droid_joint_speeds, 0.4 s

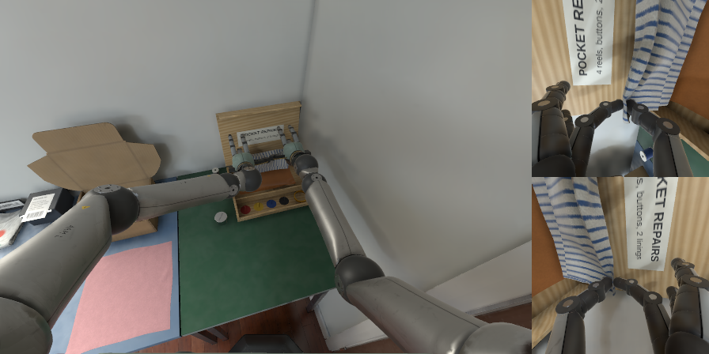R joints 30 -6 -8 60 -2 -26 -2, 833 -83 170, 88 19 -43, 41 11 90, 0, tips 0 -20 144, 23 78 145, 0 -3 144, -23 77 145. L joints 61 17 -97 68 8 -65 98, 779 105 166, 87 23 -43, -41 -12 -90, 0, tips 0 15 145, 23 -78 145, 0 -2 145, -23 -84 143. Torso joints 846. Base. Head 0 49. Camera 135 0 789, 65 0 -76, 0 -100 0

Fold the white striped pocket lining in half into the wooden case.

[0.19, -0.02, 0.00, -0.41, 0.01, 0.01, 0.00, 1.00, 0.000, 0.000, 0.000, 0.000, 0.000, 0.000, 0.000, 0.000, 0.000, 0.000, 0.000, 0.000, -0.14, -0.11, 0.25, -0.30, -0.21, 0.24, -0.02, 1.00, 0.000, 0.000, 0.000, 0.000, 0.000, 0.000, 0.000, 0.000, 0.000, 0.000, 0.000, 0.000, 0.000, 0.000, 0.000, 0.000, 0.00, 0.00]
